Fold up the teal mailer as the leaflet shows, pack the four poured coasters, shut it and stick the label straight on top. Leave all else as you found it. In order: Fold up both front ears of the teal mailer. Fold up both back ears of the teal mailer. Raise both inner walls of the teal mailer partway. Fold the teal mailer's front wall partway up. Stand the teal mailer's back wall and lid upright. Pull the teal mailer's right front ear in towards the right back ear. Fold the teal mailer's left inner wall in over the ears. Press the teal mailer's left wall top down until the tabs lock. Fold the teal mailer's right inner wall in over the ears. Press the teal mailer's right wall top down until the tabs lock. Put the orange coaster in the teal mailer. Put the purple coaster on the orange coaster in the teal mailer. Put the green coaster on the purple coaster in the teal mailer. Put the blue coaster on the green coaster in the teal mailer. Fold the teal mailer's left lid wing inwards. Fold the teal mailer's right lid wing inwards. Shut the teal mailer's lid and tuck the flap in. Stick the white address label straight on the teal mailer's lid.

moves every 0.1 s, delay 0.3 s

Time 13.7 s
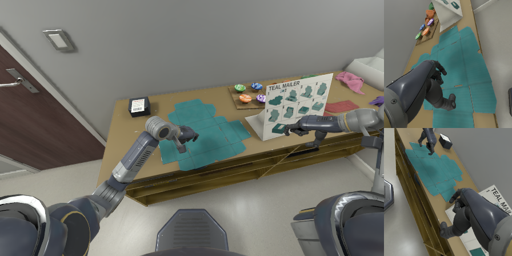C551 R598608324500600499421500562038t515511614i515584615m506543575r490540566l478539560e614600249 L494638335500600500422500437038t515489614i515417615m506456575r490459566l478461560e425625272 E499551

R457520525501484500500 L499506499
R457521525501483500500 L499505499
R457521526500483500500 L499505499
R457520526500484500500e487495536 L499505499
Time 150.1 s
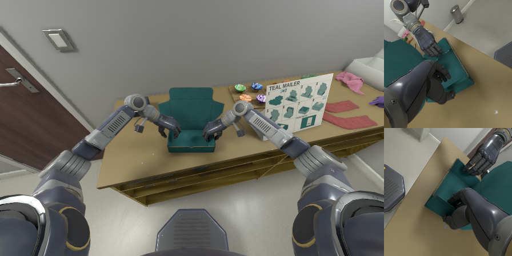C551 R526646348501600500400501496015t515534622i521564625m504563624r488563622l472563609e597595291 L471633346500600500400500497041t514483624i521426625m504428625r488424622l473425611e401598288 E499551

L517496489501481499500t500506499r500494500
L517496489501481499500m500496499
L518496489500481499500
L518496489500481499500
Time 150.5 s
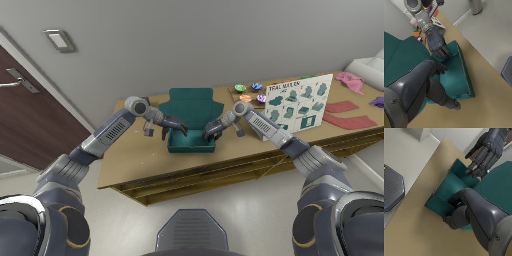C551 R526646348501600501400501496015t516534623i522564625m504563624r488562622l472563609e597595291 L478629342500600501404500471096t515510624i521396625m504397626r488397622l472399604e400600285 E499551

L518497489500481500500e507504505
L517497489500481500500
L517496489501481499500
L518496489501481499500
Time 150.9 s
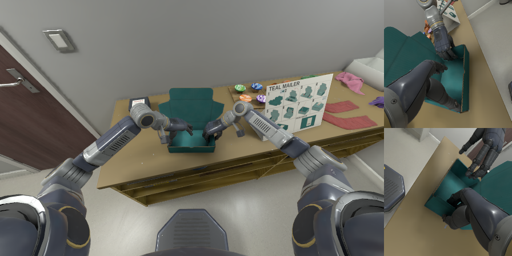C551 R526646348501600501400501496015t516534623i522564625m504563624r488562622l472563609e597595291 L485627338501600502417502445096t515512623i521395624m504393625r487393622l472395602e402604283 E499551

L518496489500481500500
L517497489500481500500
L517497489501481499500
L517496489501481499500
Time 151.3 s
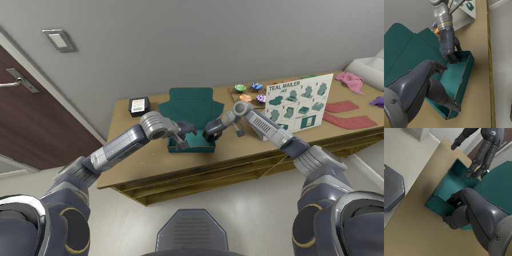C551 R526646348501600501400501496014t516534623i522563625m504563624r488562622l472563609e597595291 L493626333501600503436503423096t515512623i521395624m504393625r487393622l472395602e408606287 E499551

L517496489500481500500e531498518
L518497489500481500500e533496518
L518497490501481500500
Rt501526489m500488494 L520497490501481500500
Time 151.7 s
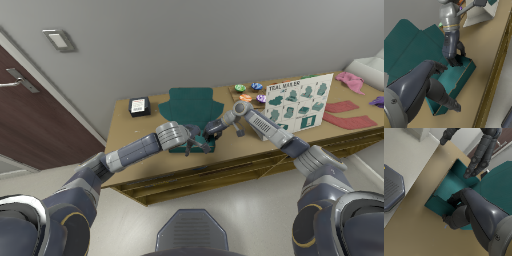C551 R526646348501600501400501496014t516534623i522564625m504563624r488562622l472563609e597595291 L501624329501600504460504408096t515512623i521395624m504393625r488393622l472395602e419608292 E499551

L527500490500483500500
L535503492500486499500
L540506495500492499500e543492507
L541509498
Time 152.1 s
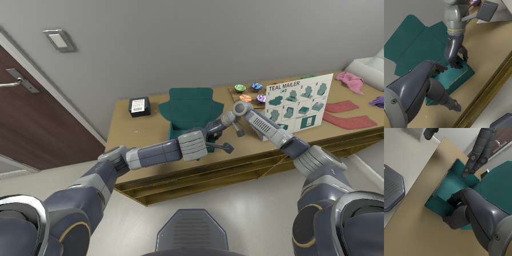C551 R526646348501600501400501496014t516534623i522563625m504563624r488562622l472563609e597595291 L509623325500600505488505401096t515512623i521395624m504393625r487393622l472395602e435607299 E499551

L530514499
L517517499
L506512499
hold
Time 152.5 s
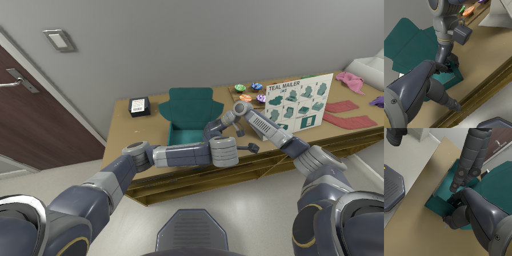C551 R525646348501600501400501496014t515534623i522563625m504563624r488562622l472563609e597595291 L525626323500600505502505400096t515512623i521395624m504393625r488393622l472395602e453604302 E499551

L499500500
hold
hold
hold
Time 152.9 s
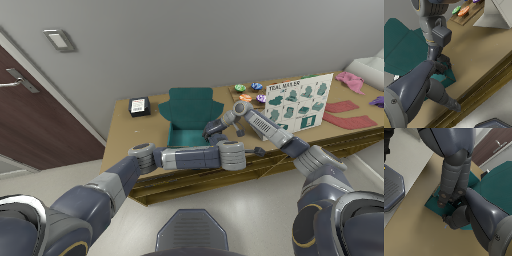C551 R526646348501600501400501496014t515534623i522563625m504563623r488562622l472563609e597595291 L530630323500600505501505400096t515512623i521395624m504393625r488393622l472395602e456605301 E499551

hold
L498499499
hold
hold
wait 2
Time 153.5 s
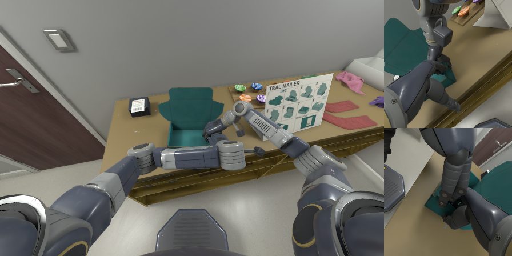C551 R525646348501600501400501496014t515534623i522563625m504563623r488562622l472563609e597595291 L530630323500600505501505400096t515512623i521395624m504393625r488393622l472395602e456605301 E499551

hold
hold
Rt501525490i498481492m501488494r500495498
hold
hold
hold
hold
hold
hold
hold
hold
hold
hold
R500503499500500500500
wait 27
Rt501525490m501487494
hold
hold
hold
hold
hold
hold
hold
hold
hold
hold
hold
hold
hold
hold
L499501500
Rt500521493i500484494m501489494 L498504500
Rt500518494i500486495 L497508500
Rt500516495i501487496m501490495r500497499 L498510499
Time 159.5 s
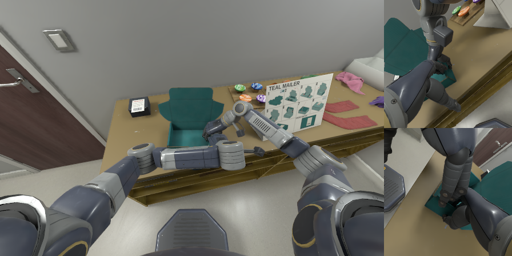C551 R525646348500600500400501495014t515534623i520563624m504562623r487562621l472563609e597595291 L530630323500600505501505400096t515512623i521395624m504393625r488393622l472395602e456605301 E499551

Rt500515495i501489496m500492496 L499511499500500501500
Rt500515495m500493497 L499514498
Rt500514496i499490497 L498517498m500501502
R501504499t500513496i499491497m500494498 L498520498
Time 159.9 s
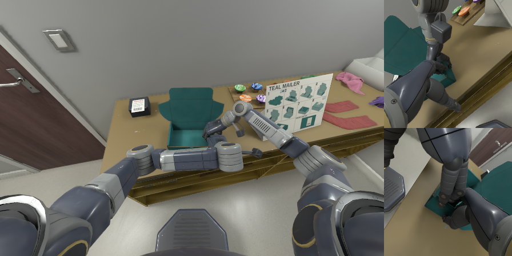C551 R525646348501600501400501495014t515533623i521562624m505562622r487561621l472563609e597596291 L529633323501600507501507400096t515512623i521395624m504393624r488393622l472395602e455607300 E499551

L498523498
R501505500t501513496 L497525497m500503504e494506496
R501506500i500490497m500493498l500498500 L497526498m501505505
R500507500 L497526499m501508506
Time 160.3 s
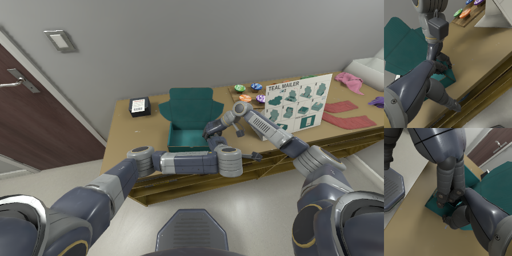C551 R526646349500600501400501496014t514533623i520562624m505562623r487561621l472563609e597596292 L529634324500599512501512401096t515512623i521395624m504391622r488393622l472395602e455608300 E499551

R500508500 L497527499m501510507
R500508500t502513497 L497527499m501512508
R499506501t503515495i500498500m500501502l500499500 L497527500m502514508
R498505502i500498499 L497525500m503518508
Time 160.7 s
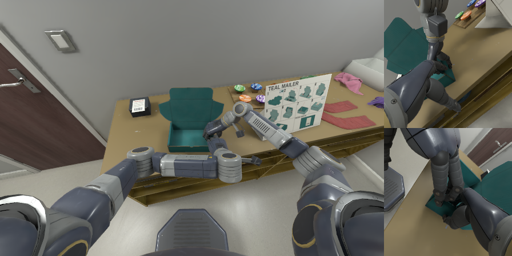C551 R526647350501600501400501496010t513534623i520559624m504559622r487559620l472562609e597596293 L529635323500599516502516401096t515512623i521395624m503386621r488393622l472395602e454608301 E499551

R498505502t503515495i500496499m500500501l500498500 L496524499m502525508
R497504501t502513496m500498500 Lm502533509
Ri500494499m500497499 Lm502538509
Lm501542509
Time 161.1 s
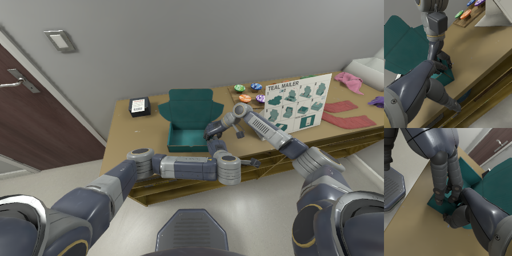C551 R526649349501600501400501496005t514537622i520557623m504558623r487559620l472561609e596597292 L529638323500599516502516401096t515512623i521395624m503373621r488393622l472395602e454609300 E499551

R497504501 Lm501545508
Lm501547507
Lm501547506
Rt501514495 Lm501548506
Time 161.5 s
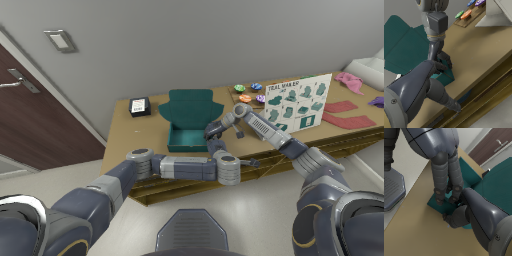C551 R526649349501600501400501496005t515537623i521557624m504557623r487559620l472559609e596597292 L529638323500599517502517401096t515512623i521395624m504374621r488393622l472395602e453609299 E499551

Lm500548505
hold
Rt500513496 Lm500549504
Lm500548504
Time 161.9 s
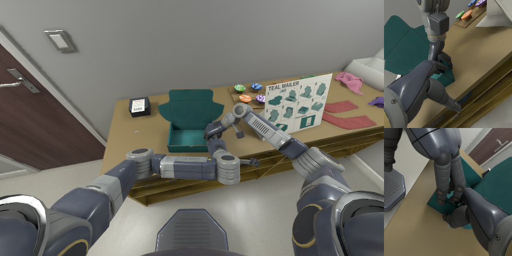C551 R526649349501600501400501496005t515537623i521556624m504557623r487559620l472559609e596597292 L529637324500598517502517402096t515512623i521395624m505377621r488393622l472395602e453609299 E499551

Lm500547505
Lm500549505
hold
hold
Rm500498499
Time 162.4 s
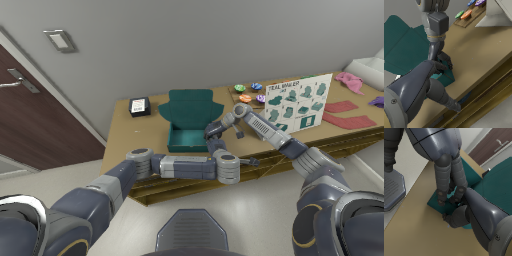C551 R526649349501600500400501496005t515537623i521556624m504557623r487559620l472559609e596597291 L529638324500599517502517401096t515512623i521395624m504377619r488393622l472395602e453609299 E499551

Rt499513495
hold
hold
hold
hold
hold
hold
Rt499513496
hold
hold
hold
hold
hold
hold
Rm500497499
hold
hold
Rt499513495
hold
Lm499549506
Rt498513496
hold
Lm500549506
hold
hold
Rt499513495
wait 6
Rm500497498 Lm501549506
hold
hold
hold
hold
Rt498512496
hold
hold
hold
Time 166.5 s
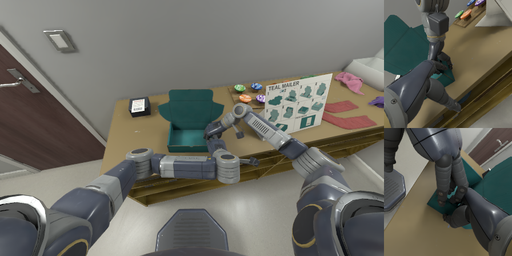C551 R526649349501600500400501496005t513536623i521556624m504556622r487559620l472559609e596597291 L529638324500599516502516401096t515512623i521395624m504377618r488393622l472395602e453609299 E499551

Lm500549506
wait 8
Ri500495498
hold
hold
hold
hold
hold
hold
R498501501t499508497i500497498m500498499 L498511496
Rt500502500i500499500m500499500 L498500498
Rt500499500i500501500m500501500r500501500l500501500 L498486498
R498499500t500498500i500503500m500503500r500503500l500503500 L496477496m500537502e504489508
Rt500497499i500504500m500504500r500504500l500504500 L484472497m500516500e493490508
R499497498t500494500i500506501m500506501r500506500l500508500 L469469499m500480502e480494506
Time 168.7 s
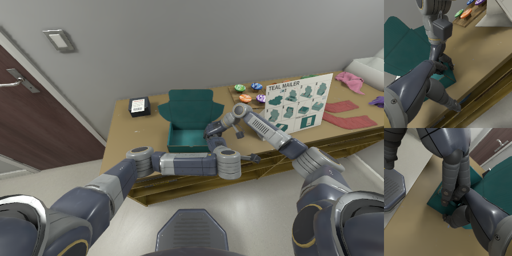C551 R526649348501600500400501496006t514535624i521556624m504556622r487559620l472559609e596597291 L528634324500599513502513401096t515512623i521395624m504397624r488393622l472395602e453608299 E499551

R499497498t501485500i500515501m500516502r500514501l500512501 L456475499498501499500m500471501e466501501
R499496499t501478501i500523502m500519503r500521501l499521501 L450483500499504499500t500491501i500507501m500502499r500505500l500503502e455505495
R499494500t501473501i500529501m500524502r500527501l499523500 L447490501499509498500t500483501i500516501m500509498r500512500l500509505e443509486
R499491499t501473501i500529501m500527502r500523502l499525495e502493503 L446495502499513497500m500509499e435512474
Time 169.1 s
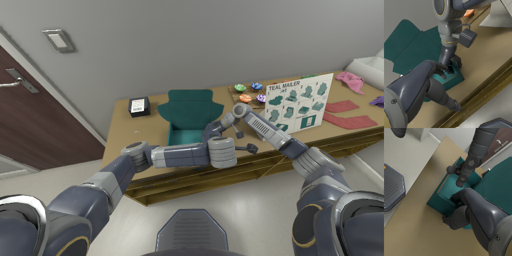C551 R525649348500600500400500495016t514530623i521562624m504561623r487564620l472565609e596597290 L519623323500600506501506400093t515512623i521395624m504414627r488393622l472395602e450605302 E499551

R499487499t501476499i500523499m500524501r500524500l501518494 L445497503499516497500t500487500i500512500m500505500r500511500l500509504e433512462
R499483499m500519499l501512494 L445497503499517497500t500487500i500512500m500505500r500511500l500510503e436511452
R499482499t500493498i500505498l501508496 L445497503499517496500t500488500i500512500m500505500r500511500l500510502e444509444
R500482499i500502499m500505499 L445497504499517496500t500495500i500505500m500504500r500511500l500509501e454506441
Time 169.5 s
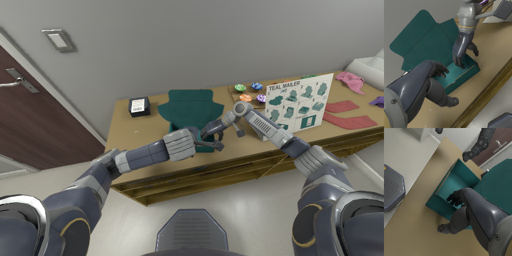C551 R526645348501600500400501495081t515499625i521597626m504592626r487594623l471594608e597595291 L497619323504600504486505401069t515496624i521410625m504415625r488404622l472403606e427608295 E499551

R500482499 L444497505499517497500t500497500i500504500m500503500r500510500l500506500e464502443
R500482499 L444498505500516497500t500501500i500501500m500501500l500506500e473499450
R500482499 L445498504500516496500t500493499i500505499m500502499e480496459
R500484499 L445498504499517496500t500499500i500501500m500501500e484493470
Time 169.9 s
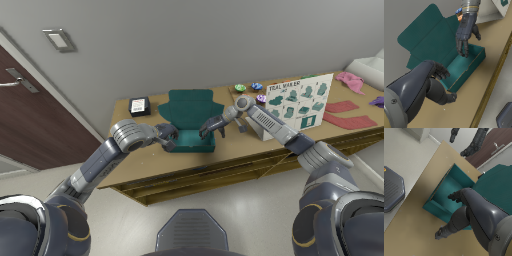C551 R526637348501600500400501495096t515488623i521602625m504606625r487606622l472603603e599592292 L474618325511599501461505408049t515486624i521421625m504421626r488417622l472416609e403612273 E499551

R500490499 L445497504499518497500t500492499i500504499m500503499
L450497503499517497500t500501500i500499500m500500501
L470498502500510498500i500499500m500499500
L490499500t500503501
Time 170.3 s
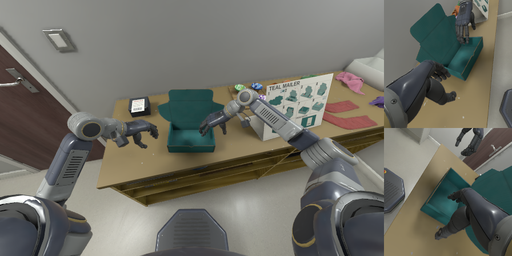C551 R526630348501600501400501495096t515488623i521601626m504606625r487606622l472604603e600588294 L447616327517599496437507423043t515482624i521424625m504424625r488422622l472420609e392610252 E499551

hold
hold
hold
hold
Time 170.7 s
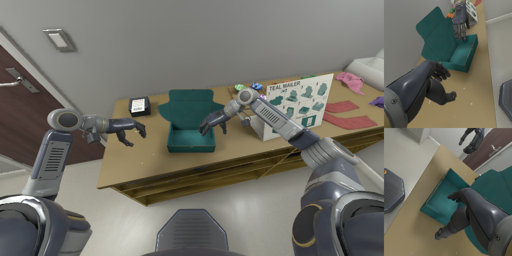C551 R526630348501600500400501495096t515488623i521601626m504606625r487606622l472604603e600588293 L439616328518598494431509428045t515483624i521423625m504423625r488423622l472420609e391608251 E499551

L501501499
L502501499
hold
hold
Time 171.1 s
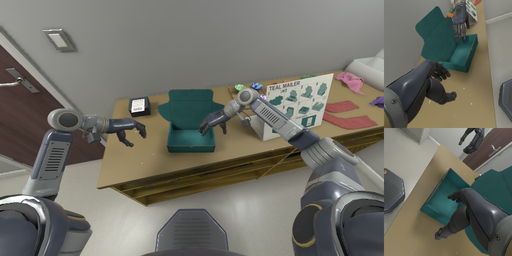C551 R526630348501600500400501495096t515488623i521601626m504606625r487606622l472604603e600588293 L439616328518598494431509428045t515483625i521423625m504423625r488423622l472420609e390608251 E499551

hold
hold
hold
hold
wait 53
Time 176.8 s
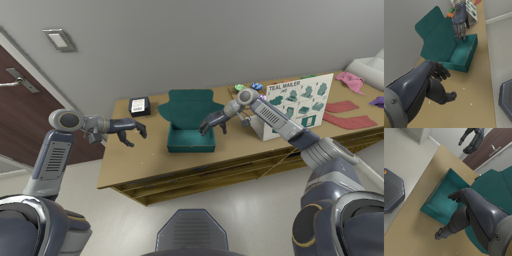C551 R526630348501600500400501495096t515488623i521603625m504606625r487606622l472604603e600588293 L439616328518598494431509428045t515483625i521423625m504423625r488423622l472420609e391608251 E499551

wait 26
R500498499 L500498498
R500494499e499495501 L500494498e499494501
R500488499e499488501 L500488499e499487501
R501482499e499482501 L501482499e500481502
R501477499e499479501 L501477499e499478503
R501475499e499478501 L500475499e499477503
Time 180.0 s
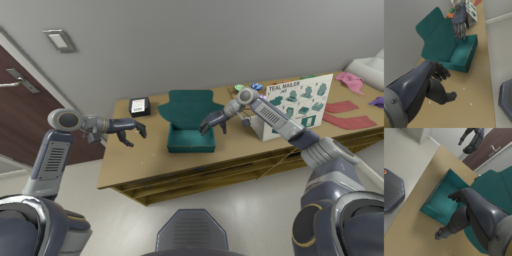C551 R526630348501600500400501495096t515488623i521604625m504606625r487606622l472604603e600588293 L439616328518598494431508428045t515483625i521423625m504423625r488422622l472420609e390609251 E499551

R500476498e499478501 L500476499e499477503
R500478499e499479501 L501478499e500478502
R500479499e499479501 L501479499e500479501
R500480499e499479501 L500480499e500479501
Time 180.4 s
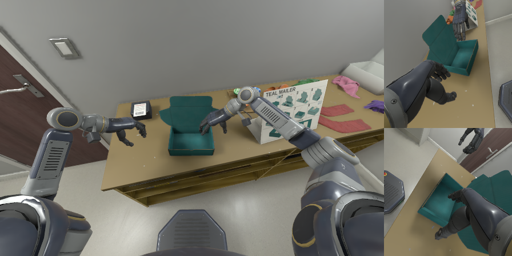C551 R526629348501600500400501495096t515488623i521604625m504606625r487606622l472604603e600589294 L439614328518598494431508428045t515483625i521423625m504423625r488422622l472420609e390609252 E499551

R500480499e499480501 L500480499e500480501
R501480499e499481501 L500480499e500480501
R501480499e499481501 L500480499e500480501
R500480499e499480501 L500480499e500480501
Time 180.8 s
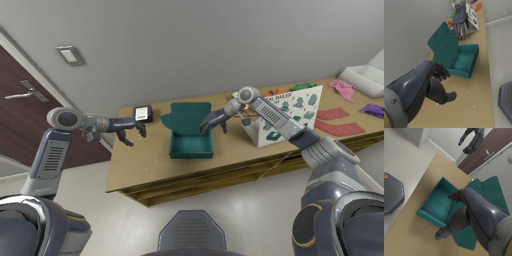C551 R526629348501600500400501495096t515488623i521604625m504606625r487606622l472604603e600588294 L439615328518598494431508428045t515483625i521423625m504423625r488422622l472420609e390608252 E499551

R500480499e499480501 L501479498e500480501
R500480499e499480501 L501480498e500480501
R501481498e499481500 L500482499e501481501
R501486498e499483500 L500486499e503483499
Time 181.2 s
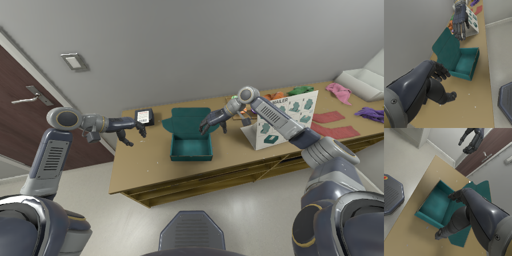C551 R526628348501600500400501495096t515488623i521604625m504606625r487606622l472604603e600587294 L439614328518598494431508428045t515483625i521423625m504423625r488422622l472420609e390607252 E499551

R500493499e498490500 Le502490499
L501498499
hold
hold
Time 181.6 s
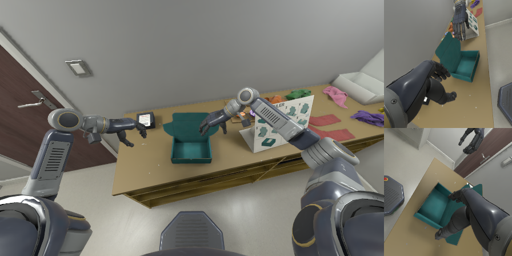C551 R526630348501600500400501495096t515488623i521604625m504606625r487606622l472604603e600589293 L439616328518598494431508429045t515483625i521423625m504423625r488422622l472420609e390609251 E499551

hold
hold
hold
hold
hold
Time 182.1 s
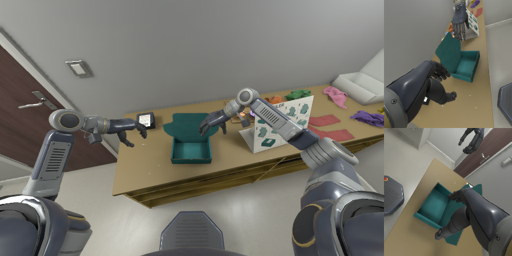C551 R526630348501600500400501495096t515488623i521604625m504606625r487606622l472604603e600588293 L440616328518598494431509428045t515483625i521423625m504423625r488422622l472420609e390608251 E499551

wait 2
B500499501
B498495506
B496488513
B495481521
B493474529
L503498498500501500500 B491468536
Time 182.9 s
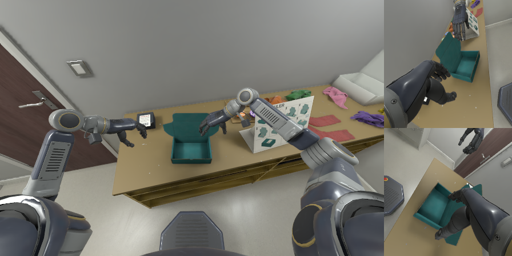C551 R526630348501600500400501495096t515488623i521604625m504606625r487606622l472604603e600588293 L440616328518598494431509428045t515483625i521423625m504423625r488422622l472420609e391608251 E499551

L502499499 B490461543
B489456549
B488451555
B487446561
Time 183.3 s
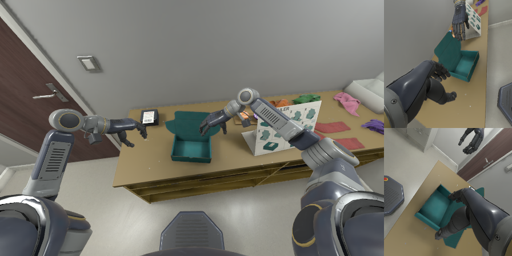C551 R526630348501600500400501495096t515488623i521604625m504606625r487606622l472604603e601588293 L440616327518598494430509429045t515483625i521423625m504423625r488423622l472420609e391608251 E499551

B486441566
B485438569
B484435572
B484433575
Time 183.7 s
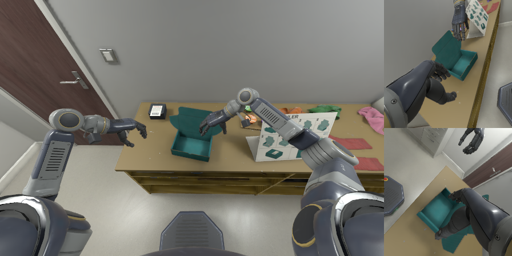C551 R526630348501600500400501495096t515488623i521604625m504606625r487606622l472604603e600588293 L440616328518598494430509429045t515483625i521423625m504423625r488422622l472420609e391608251 E499551

B485431577
B485430578
B484430578
B484431577
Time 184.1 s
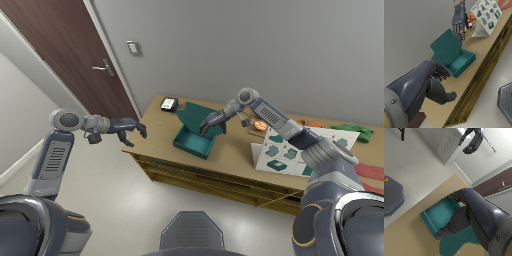C551 R526630348501600500400501495096t515488623i521604625m504606625r487606622l472604603e600588294 L440616328518598494430509429045t515483625i521423625m504423625r488423622l472420609e391608252 E499551

B484432576
B485434574
B485437571
B486440567
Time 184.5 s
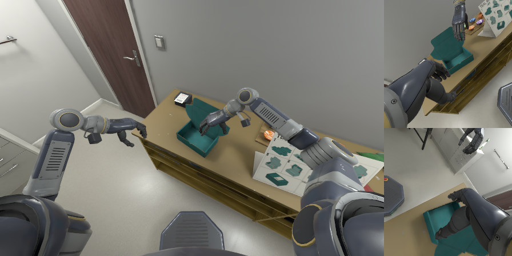C551 R526630348501600500400501495096t515488623i521604625m504606625r487606622l472604603e599588294 L439616328518598494430509429045t515483625i521423625m504423625r488423622l472420609e390608252 E499551

B486444562
B487449557
B488454552
B490459546
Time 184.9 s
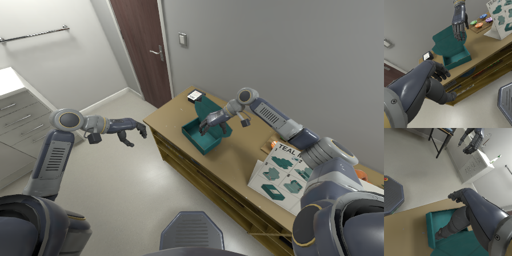C551 R526630348501600500400501495096t515488623i521604625m504606625r487606622l472604603e601588295 L439616328518598494430509429045t515483625i521423625m504423625r488423622l472420609e392608248 E499551

B491466539
B493472531
B494479524
B496485517
